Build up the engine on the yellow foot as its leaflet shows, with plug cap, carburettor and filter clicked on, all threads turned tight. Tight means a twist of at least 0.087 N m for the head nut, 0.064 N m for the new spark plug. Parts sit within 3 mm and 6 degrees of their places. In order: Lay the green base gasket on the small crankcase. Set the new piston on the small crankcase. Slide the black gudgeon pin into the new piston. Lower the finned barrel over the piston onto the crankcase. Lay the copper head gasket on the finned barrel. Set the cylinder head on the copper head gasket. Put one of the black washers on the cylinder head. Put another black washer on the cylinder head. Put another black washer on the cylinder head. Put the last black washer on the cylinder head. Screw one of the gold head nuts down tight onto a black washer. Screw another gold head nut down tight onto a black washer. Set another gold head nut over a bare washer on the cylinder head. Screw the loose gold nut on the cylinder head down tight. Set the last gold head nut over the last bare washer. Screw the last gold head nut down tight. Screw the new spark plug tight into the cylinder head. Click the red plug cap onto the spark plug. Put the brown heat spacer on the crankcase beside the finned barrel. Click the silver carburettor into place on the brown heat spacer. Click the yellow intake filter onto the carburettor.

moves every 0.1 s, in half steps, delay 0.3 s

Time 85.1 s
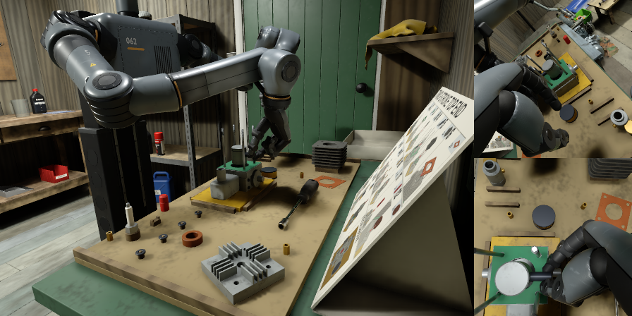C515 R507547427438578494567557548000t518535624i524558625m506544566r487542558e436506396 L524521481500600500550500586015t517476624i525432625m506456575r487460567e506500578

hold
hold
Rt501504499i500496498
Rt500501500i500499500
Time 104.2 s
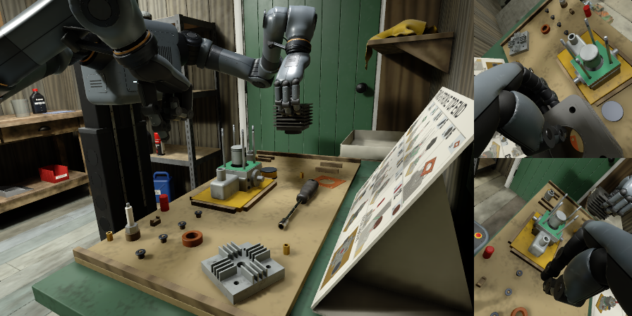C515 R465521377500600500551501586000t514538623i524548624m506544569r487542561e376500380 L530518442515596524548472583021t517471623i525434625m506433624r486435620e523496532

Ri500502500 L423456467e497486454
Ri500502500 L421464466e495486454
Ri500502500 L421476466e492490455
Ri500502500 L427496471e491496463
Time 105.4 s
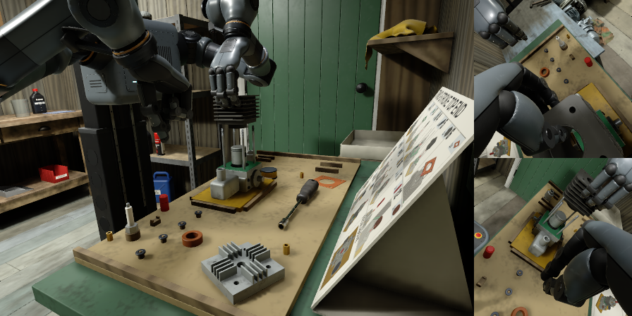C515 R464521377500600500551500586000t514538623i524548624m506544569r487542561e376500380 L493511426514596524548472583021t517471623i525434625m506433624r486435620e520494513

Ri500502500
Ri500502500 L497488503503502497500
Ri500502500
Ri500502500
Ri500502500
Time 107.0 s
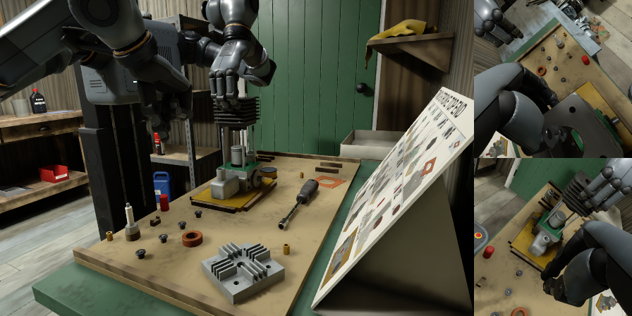C515 R464521377500600500551500586000t514538623i524548624m506544569r487542561e376500380 L492513426515595526549470582021t517471623i525434625m506433624r486435620e519494512

Ri500502500 L497502501
Ri500502500 L497502501
Ri500502500 L497500501
Ri500502500 L497500501
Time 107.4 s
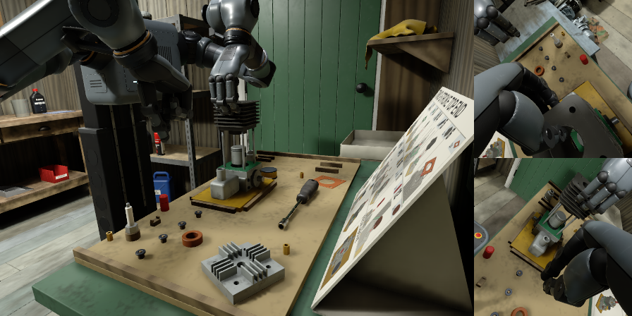C515 R464521377500600500551500586000t514538623i524548624m506544569r487542561e376500380 L492515426515595527550470581021t517471623i525434625m506433624r486435620e519495513

Ri500502500 L497500501
Ri500502500 L497502501
Ri500502500 L497502501
Ri500502500 L497502501
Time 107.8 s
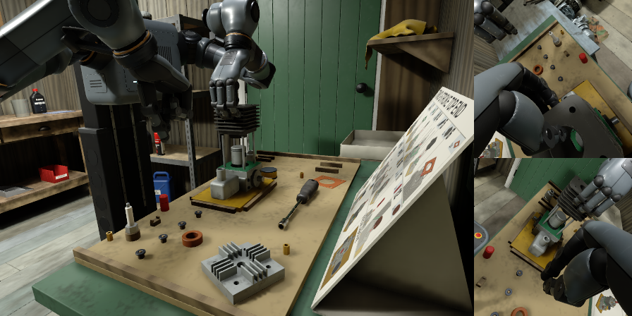C515 R464521377500600500551500586000t514538623i524548624m506544569r487542561e376500380 L492517426515595526550470581021t517471623i525434625m506433624r486435620e519496513

Ri500502500 L497500501
Ri500502500 L497500501
Ri500502500 L497500501t506460480i498526489m500514494
Ri500502500 L497502501
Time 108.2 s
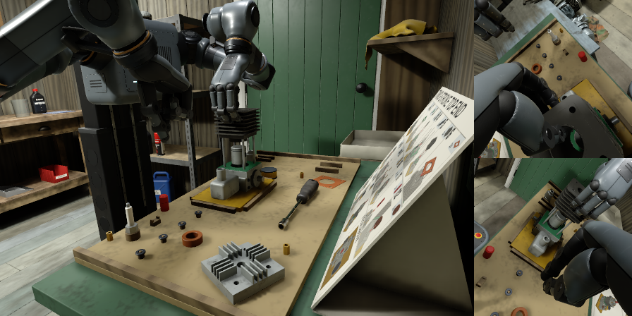C515 R464521377500600500551500586000t514538623i524548624m506544569r487542561e376500380 L492520426515595526550470581021t517471623i525434625m506433624r486435620e519497514

Ri500502500 L497502501
Ri500503500 L497500501
L497500501
L497502501
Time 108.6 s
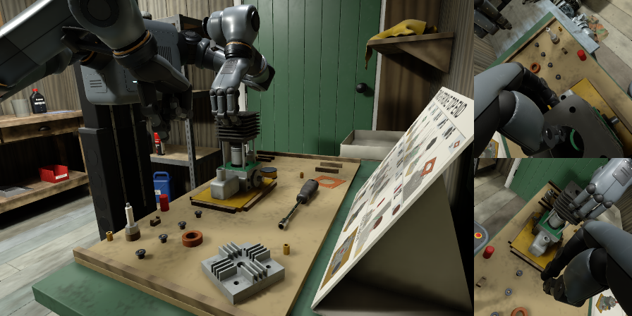C515 R464521377500600500551500586000t514538623i524548624m506544569r487542561e376500380 L492522426515595526550470581021t517471623i525434625m506433624r486435620e518498514

Ri500502500 L497502501
Ri500502500 L497500501
Ri500502500 L497500501
Ri500502500 L497498501
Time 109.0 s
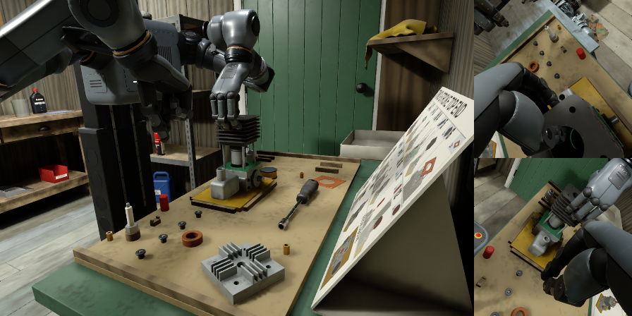C515 R464521377500600500551500586000t514538623i524548624m506544569r487542561e376500380 L493525426515595526550470581021t517471623i525434625m506433624r486435620e518499515

Ri500502500
Ri500502500
Ri500502500
Ri500502500
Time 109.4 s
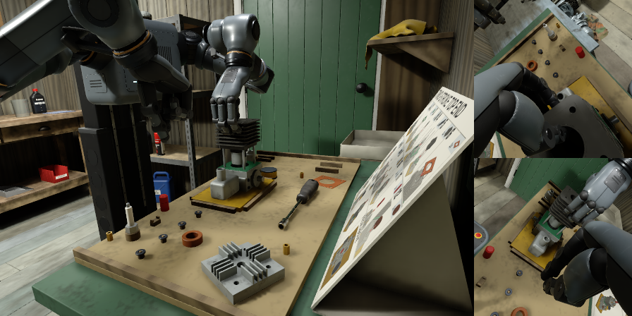C515 R464521377500600500551500586000t514538623i524548624m506544569r487542561e376500380 L493527426515595526550470581021t517471623i525434625m506433624r486435620e518500515

Ri500502500 L497496501
Ri500502500 L497504501
Ri500502500 L497512501
Ri500502500 L497516501
Ri500502500 L497518501
Ri500502500 L497518501
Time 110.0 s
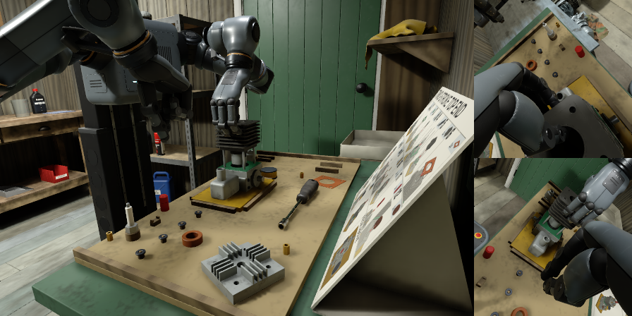C515 R464521377500600500551500586000t514538623i524548624m506544569r487542561e376500380 L492528426515595526550470581021t517471623i525434625m506433624r486435620e518501516

Ri500502500 L497518501
Ri500502500 L496520500
Ri500502500 L496514498
Ri500502500 L497508501
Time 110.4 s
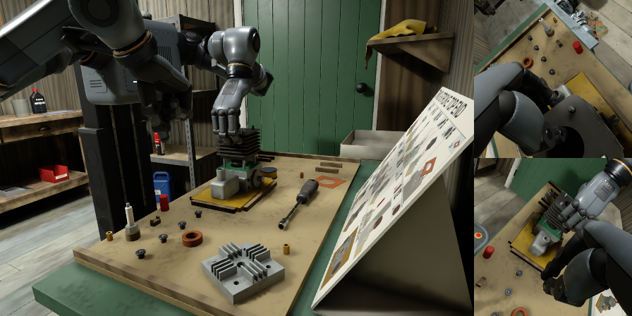C515 R464521377500600500551500586000t514538623i524548624m506544569r487542561e376500380 L493534426515595526550470581021t517471623i525434625m506433624r486435620e517503517

Ri500502500 L497502501
Ri500502500 L497502501
Ri500502500 L497500501
Ri500502500
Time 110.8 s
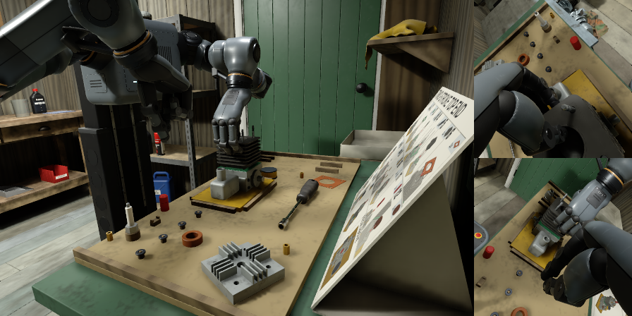C515 R464521377500600500551500586000t514538623i524548624m506544569r487542561e376500380 L492539426515595526550470581021t517471623i525434625m506433624r486435620e516505518

Ri500502500
Ri500502500
Ri500502500
Ri500502500 L498492499
Ri500502500
Ri500502500
Ri500502500
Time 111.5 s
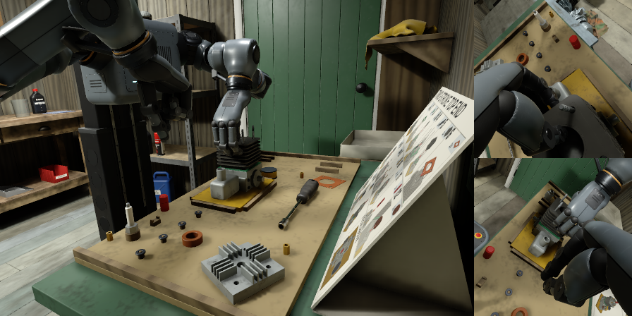C515 R464521377500600499551500586000t514538623i524548624m506544569r487542561e376500380 L492540426515595526550470581021t517471623i525434624m506434624r486435620e516505517

Ri500502500 L498490499
Ri500502500
Ri500502500
Ri500502500
Ri500502500 L497500501500500500500t503470488i499519493m500509496r500503499
Ri500502500 Lt501491498i500506499m500503499r500501500
Ri500502500 Lt500501500i500499500m500499500r500499500
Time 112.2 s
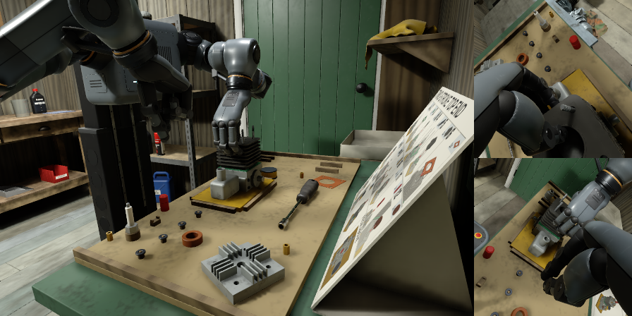C515 R464521377500600500551500586000t514538623i524548624m506544569r487542561e376500380 L492539426515595527550469581021t517471623i525434624m506434624r486435620e516505517

Ri500502500 Lt500501500i500499500m500498500r500499500
Ri500502500 L499500502t500501500i500498500m500498500r500498500
Ri500502500 Lt500501499i500498500m500497500r500497500
Ri500502500 Lt500506499i501494500m500495500r499494500
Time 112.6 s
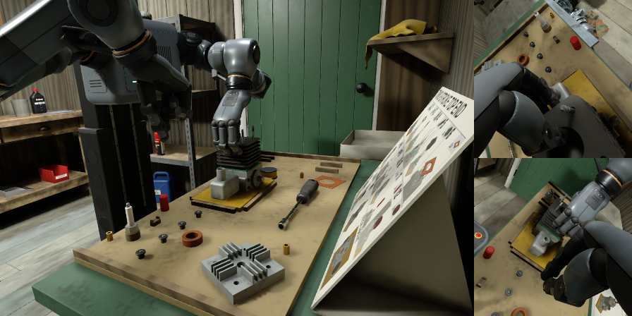C515 R464521377500600499551500586000t514538623i524548624m506544569r487542561e376500380 L492539426515595526550470581025t517474624i525432625m506432624r486434620e516505517

Ri500502500 Lt500506500r500496500
Ri500502500 Lt500503501i500497500m500499501
Ri500502500 Li500501500r500499501
Ri500502500 Lt500499500m500501500
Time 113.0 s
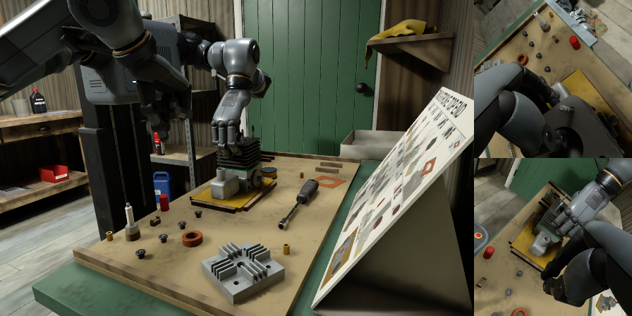C515 R464521377500600499551500586000t514538623i524548624m506544569r487542561e376500380 L492539426515595527550469581033t517478623i526428625m506428624r485430620e516505517

Ri500502500 L501496503
Ri500502500 L501490503
Ri500502500 L499474502
Ri500502500 L500456500
Ri500502500 L500442500
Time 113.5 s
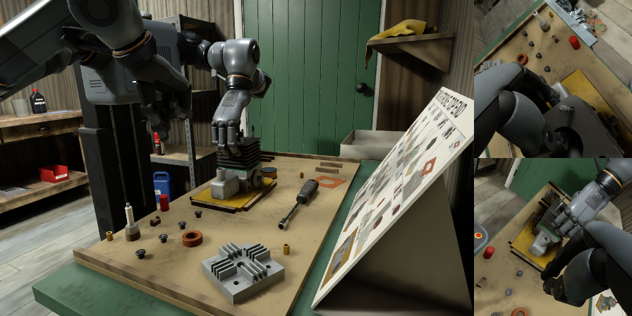C515 R464521377500600499551500586000t514538623i524548624m506544569r487542561e376500380 L492539426515595527550469581034t517479624i526428625m506428624r485428621e516505517

Ri500502500 L500438500
Ri500502500 L500452500
Ri500502500 L500468500
Ri500502500
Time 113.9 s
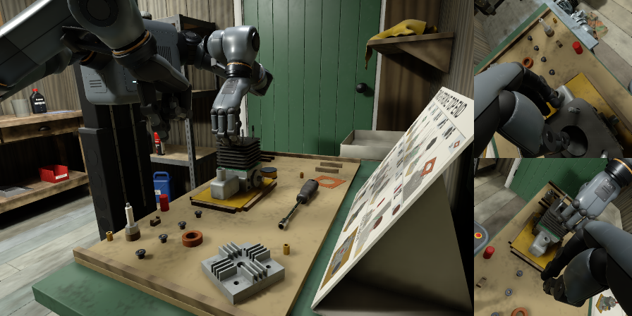C515 R464521377500600499551500586000t514538623i524548624m506544569r487542561e376500380 L492529426515595527550469581034t517479623i526428625m506428624r485428621e518500515

Ri500502500
Ri500502500 L499500502
Ri500502500
Ri500502500
